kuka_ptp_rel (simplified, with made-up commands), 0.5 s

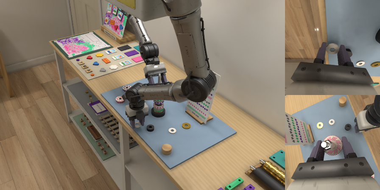R joints -41 30 -63 104 -30 -17 2, -107 -6 977, 15 69 -71, 98 -21 0, 51. L joints -15 16 -66 86 -8 -66 -30, 48 38 845, 0 0 -100, -98 17 0, 35. Torso joints 760. Camera 592 902 1737, -45 -68 -58, -83 55 0

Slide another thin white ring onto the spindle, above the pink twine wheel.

R: PTP_REL {A1 0.34, A2 -0.50, A3 0.72, A4 -2.33, A5 -0.14, A6 2.78, A7 0.43}
R: GRIP(66.3)
L: PTP_REL {A1 -3.97, A2 2.85, A3 -1.48, A4 14.03, A5 -2.79, A6 -10.08, A7 0.10}
L: GRIP(32.5)
